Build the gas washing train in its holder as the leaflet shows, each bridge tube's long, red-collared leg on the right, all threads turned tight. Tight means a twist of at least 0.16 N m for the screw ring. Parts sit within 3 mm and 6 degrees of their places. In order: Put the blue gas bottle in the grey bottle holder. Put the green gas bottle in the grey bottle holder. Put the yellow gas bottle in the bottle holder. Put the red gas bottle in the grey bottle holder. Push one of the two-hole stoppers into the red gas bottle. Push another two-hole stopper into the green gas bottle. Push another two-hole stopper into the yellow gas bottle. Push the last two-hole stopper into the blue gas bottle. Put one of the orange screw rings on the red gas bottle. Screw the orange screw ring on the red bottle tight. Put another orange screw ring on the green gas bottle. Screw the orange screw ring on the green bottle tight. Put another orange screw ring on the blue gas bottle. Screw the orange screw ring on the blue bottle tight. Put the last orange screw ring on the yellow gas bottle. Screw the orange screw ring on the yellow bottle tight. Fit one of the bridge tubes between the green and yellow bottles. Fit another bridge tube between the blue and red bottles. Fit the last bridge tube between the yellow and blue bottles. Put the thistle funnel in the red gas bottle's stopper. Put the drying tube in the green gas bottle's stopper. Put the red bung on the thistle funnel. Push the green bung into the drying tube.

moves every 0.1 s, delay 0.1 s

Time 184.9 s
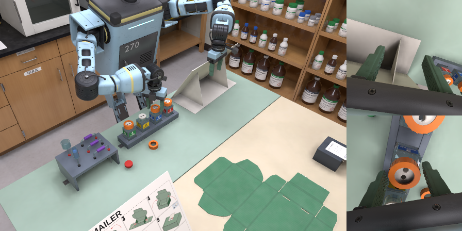C541 R476736533499600500598501479057e408675499 L553699567500600500438500422062e562638643

R500500500501468500460
R500500500501483500460
R500500500500494500460
R500500500500499499490
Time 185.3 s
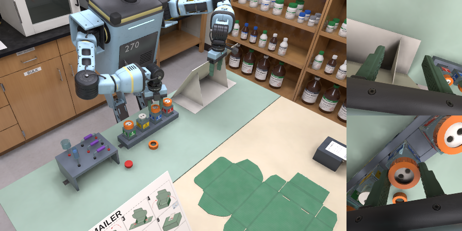C541 R476735533499600500596501528046e408673499 L553699567500600500438500422062e562638643

R500500500500503499490
R500500500500518500490e500499500
R500501500500534500500
R501501500500546500500
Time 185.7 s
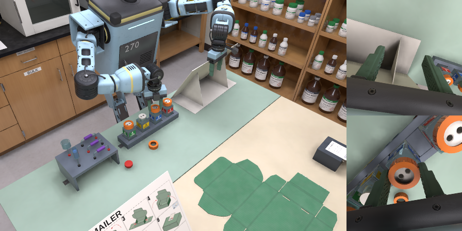C541 R475735533499600500598501519046e408673499 L553699567500600500438500422062e562638643

R501501500500553500500
R501501500500556500500e500506501
R500501500500555500500
R500501500500556500500
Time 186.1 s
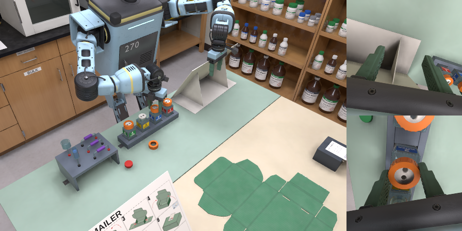C541 R475736533499600500585501447046e407676500 L553699567500600500438500422062e562638643

R500501500500556500500
R500501500500556501500e500506502
R501501500500556501500
R500501500500556500500
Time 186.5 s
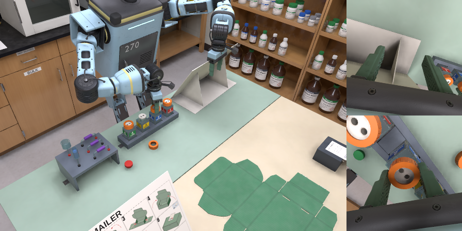C541 R475736533499600500519500402046e407679500 L553699567500600500438500422062e562638643

R500501500500556500500
R500501500500556500500e499507502
R501501500500556500500
R500501500500556500500
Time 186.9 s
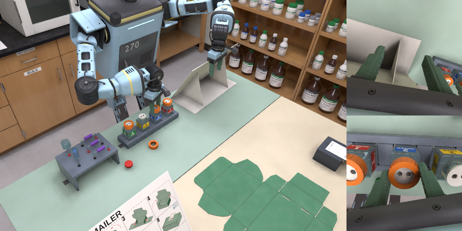C541 R475736533499600499440499420046e406682501 L553699567500600500438500422062e562638643

R500501500501556500500
R501501500501556500500e499508502
R501501500500556500500
R501501501500556500500
